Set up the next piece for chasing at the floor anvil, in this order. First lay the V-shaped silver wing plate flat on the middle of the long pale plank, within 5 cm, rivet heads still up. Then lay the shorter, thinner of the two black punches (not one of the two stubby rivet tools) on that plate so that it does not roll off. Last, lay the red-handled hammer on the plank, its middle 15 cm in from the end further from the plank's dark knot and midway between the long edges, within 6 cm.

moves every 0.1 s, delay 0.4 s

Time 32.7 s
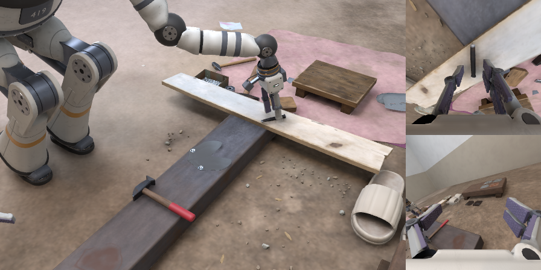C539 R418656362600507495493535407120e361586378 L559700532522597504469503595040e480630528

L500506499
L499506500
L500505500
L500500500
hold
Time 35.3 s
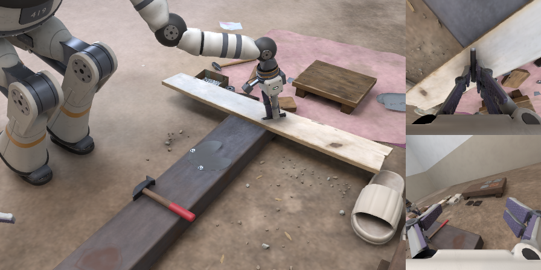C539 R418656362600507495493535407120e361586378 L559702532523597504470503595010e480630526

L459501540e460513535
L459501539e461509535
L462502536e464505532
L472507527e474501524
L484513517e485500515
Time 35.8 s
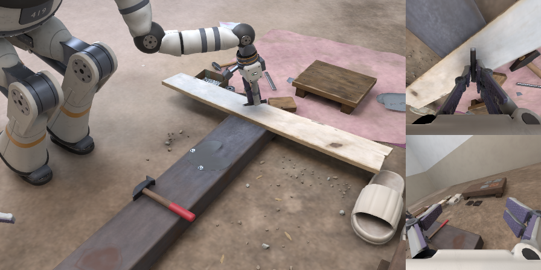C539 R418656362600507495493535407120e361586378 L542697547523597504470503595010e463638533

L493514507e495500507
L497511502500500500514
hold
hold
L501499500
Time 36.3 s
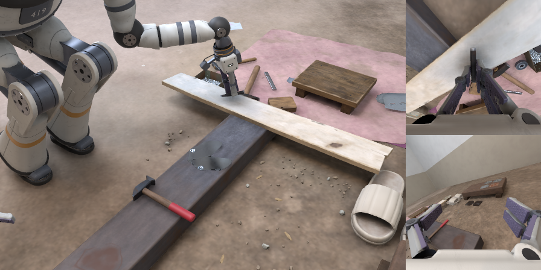C539 R418656362600507495493535407120e361586378 L527700561522597503470504595010e448641546

hold
hold
hold
hold
hold
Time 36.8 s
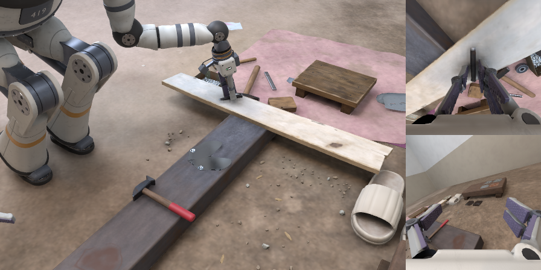C539 R418656362600507495493535407120e361586378 L526703562522597503470504595025e447641547

L500492500
L500483500500499500500
L501473498499495500500
L502470495497491500500
L504477491495483500500
L505489489493476499497
L506496486491472499500
L507496486492472499500
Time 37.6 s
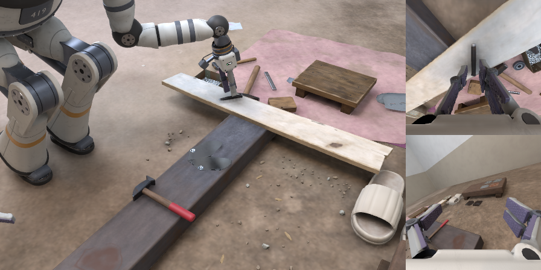C539 R418656362600507495493535407120e361586378 L526697562523597504467504594024e447641547

L507496485492472499500
L507496486492472499496
L506497486492472499500
L507496486492471499500
L506497486492472499500
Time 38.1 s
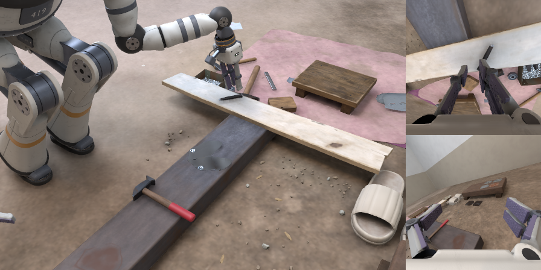C539 R418656362600507495493535407120e361586378 L528690557523597501438514577024e451641537

L507496486492472499500
L506496486492472499500
L507496486492472499497
L507497486492473499500
L507496486492472499496
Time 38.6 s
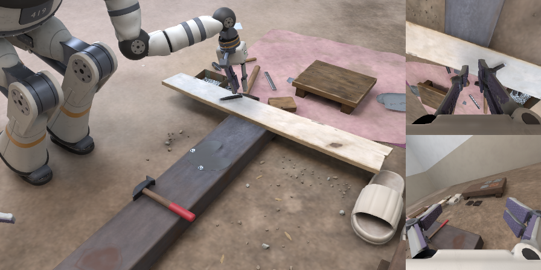C539 R418656362600507495493535407120e361586378 L532688550525597499410524535020e456639524

L505496486492472499500
L505496485491472499500
L504497483491472500500
L503498483492474501500
L501499488495483501500e510481474
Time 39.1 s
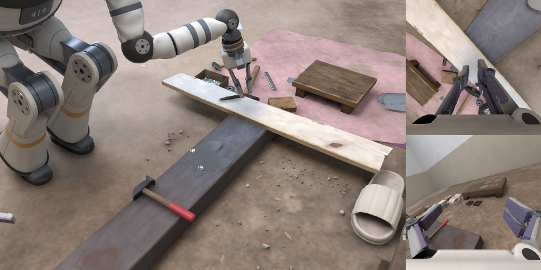C539 R418656362600507495493535407120e361586378 L535686542528596497406527480016e460635512

Le518474471
Le524468470
Le526465474
Le527464479
Le529461484
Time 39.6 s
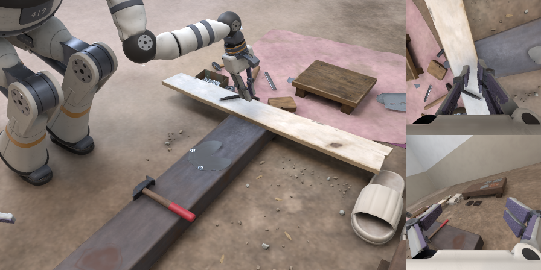C539 R418656362600507495493535407120e361586378 L537685535530595497424521438016e463628501

Le530460488
Le531459493
Le532459499
Le533458505
Le533458510
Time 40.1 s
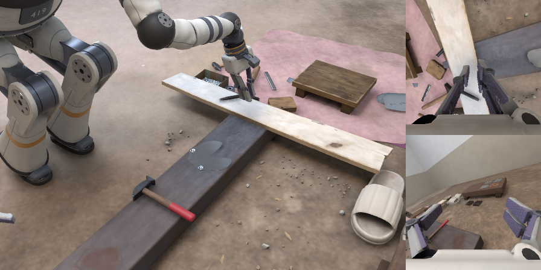C539 R418656362600507495493535407120e361586378 L537685535530595496425521438016e476611489

Le533458516
L498500495498496501500e527462517
L494500484494486503500e517469511
L489501473491478504500e506475501
L482504464489476506500
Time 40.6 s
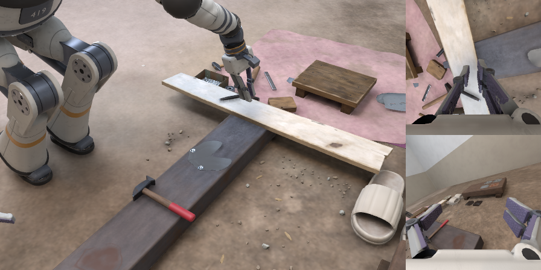C539 R418656362600507495493535407120e361586378 L537685535530595497425522438016e492591489

L475507457487477508500
L469509454487482510500e503484502
L466509454487486510500
L465510454488489510500
L463511455488490510500
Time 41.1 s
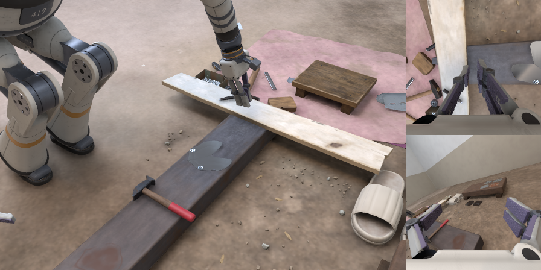C539 R418656362600507495493535407120e361586378 L533686525527596494442511420016e499577492

L464511455488491510500
L466513459489492509500
L473520467491494507500e500516502
L481524478493496505500e501522505
L491524490
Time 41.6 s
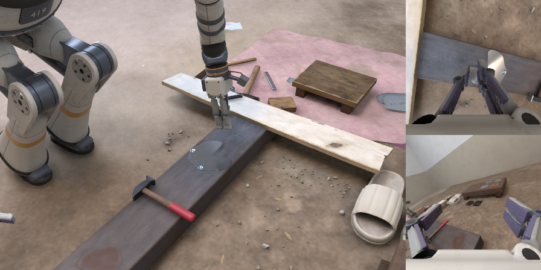C539 R418656362600507495493535407120e361586378 L518690504516597481463488408016e497573491

L497518498
L500510501
L501503501500500500500
hold
hold
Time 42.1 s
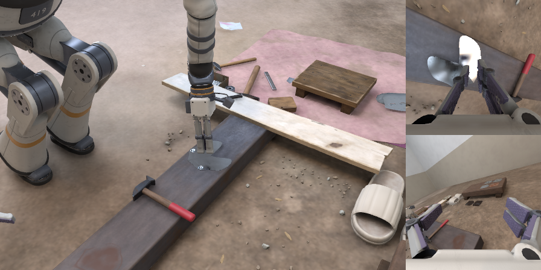C539 R418656362600507495493535407120e361586378 L505699487508594467476470408016e496580491

hold
L500501500
L500502499
L501504499
L501505499
L502505499
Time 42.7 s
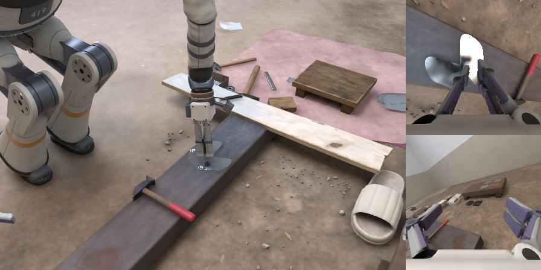C539 R418656362600507495493535407120e361586378 L505703488507594467476469408016e496583491

L501505499
L501505499
L500505500
L500505500
L500506500
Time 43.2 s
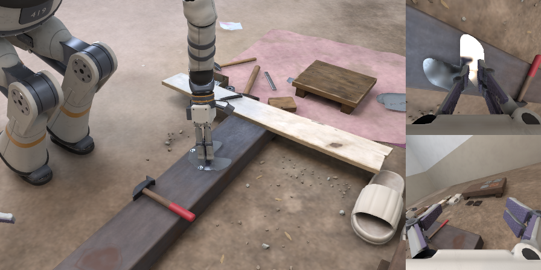C539 R418656362600507495493535407120e361586378 L505705487507594467476470408016e496585492

L500500500
hold
hold
hold
hold
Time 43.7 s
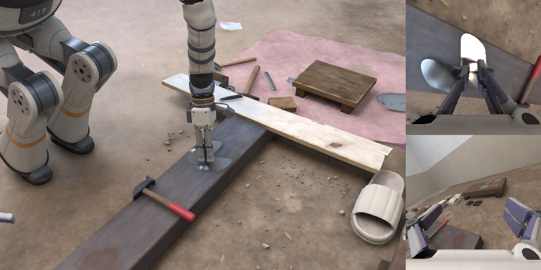C539 R418656362600507495493535407120e361586378 L505707487507594467476470408016e496587492

hold
L501502499
L502504499
L509504496
L517503493
L525502490
L529502489
L528501489
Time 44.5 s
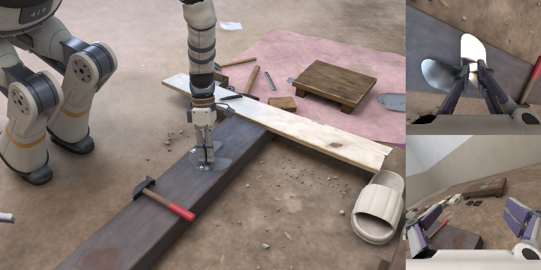C539 R418656362600507495493535407120e361586378 L506707487507594467476470408016e496587492

L523500491
L514494495500500500497
L507488498499500500497
L502489499499500499497
hold
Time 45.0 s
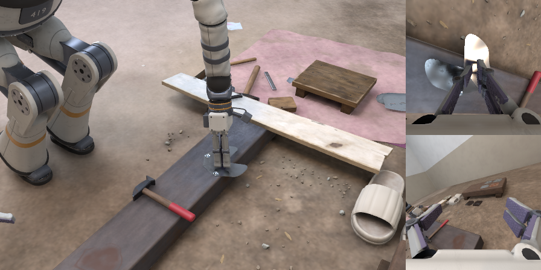C539 R418656362600507495493535407120e361586378 L518708482507594467476470408015e500587498

L499500500500500500500
hold
L500500500
hold
hold
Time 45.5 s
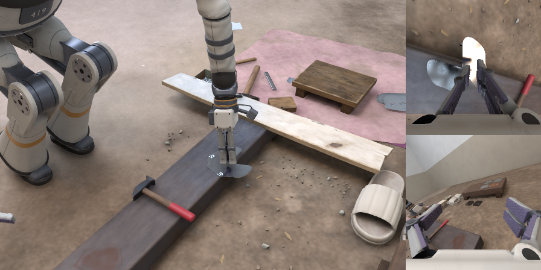C539 R418656362600507495493535407120e361586378 L521704481508594467476469408013e501584498

hold
L502499499503500501519
L505497497507500502540
L510496494511500502540
L515497494513499502540
L518499495516499502540
L518502494518499503540
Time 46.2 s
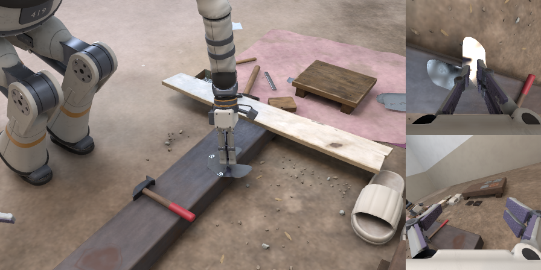C539 R418656362600507495493535407120e361586378 L520704481507594467476469408013e501584499

L516503491518499502523
L511504492515499501500
L506504496510499500500
R500500500
hold
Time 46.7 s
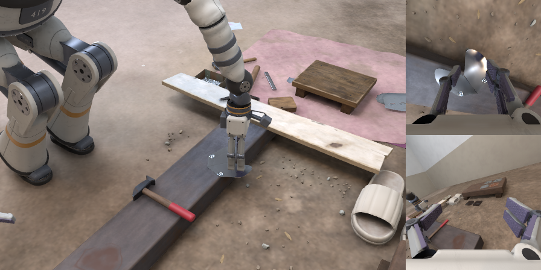C539 R418656362600507495493535407120e361586378 L528703478503599490478491403059e492588488

L500500500
hold
hold
hold
L499503496500501500500
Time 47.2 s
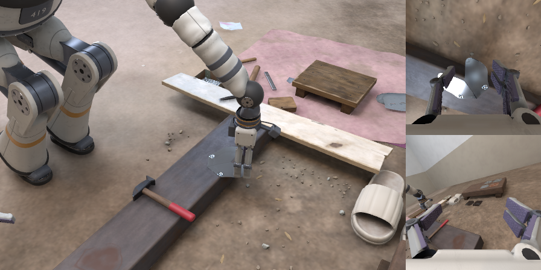C539 R418656362600507495493535407120e361586378 L531705476501600506479506402076e486598488

L498507492
L499511494500501500500
L500512497
L500509500498501500500
L500506500497500501500
L500504500496500501500
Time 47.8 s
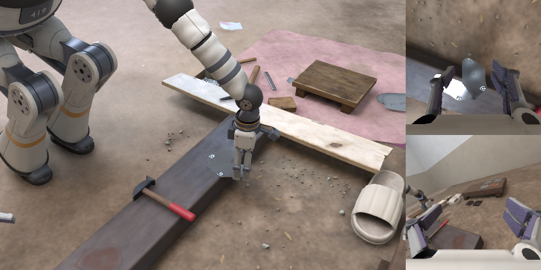C539 R418656362600507495493535407120e361586378 L531706475502600505478506403076e486600488

L500503500496500501500
hold
hold
hold
L500500500500500500466
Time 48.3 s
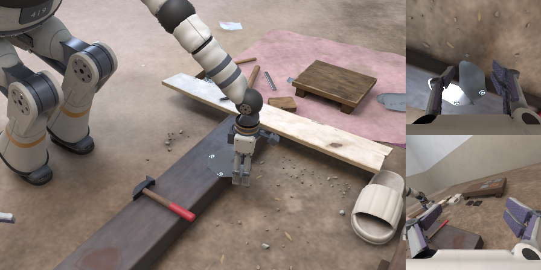C539 R418656362600507495493535407120e361586378 L531710474500600502477502403076e487605493

hold
hold
hold
hold
hold
hold
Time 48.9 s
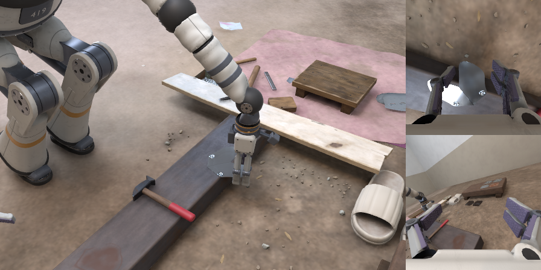C539 R418656362600507495493535407120e361586378 L531710474500600500477500403076e487604493

hold
L500492500
L501482501
L502469505500503500500
L504461513501508501500
L508469528501517501500e515460497
L513484542501525501500e524474514
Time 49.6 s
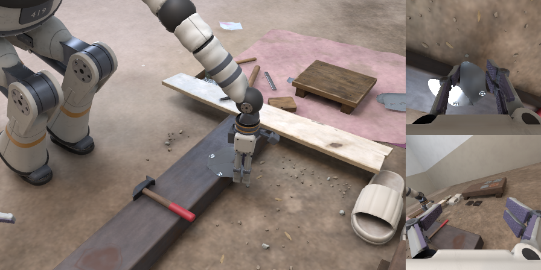C539 R418656362600507495493535407120e361586378 L531709474500600500477500403054e487603492

L516495551500529501500
L518498552500530501500
L518499551500530501500
L518499551501530500500
L517499551501530500500
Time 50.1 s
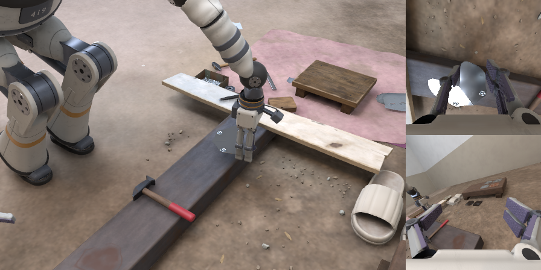C539 R418656362600507495493535407120e361586378 L534696484501600500457500409054e492585488

L518500552500531500500
L517502550500530500500
L516505547500527499500
L510513532501518499500
L505522515501509500500
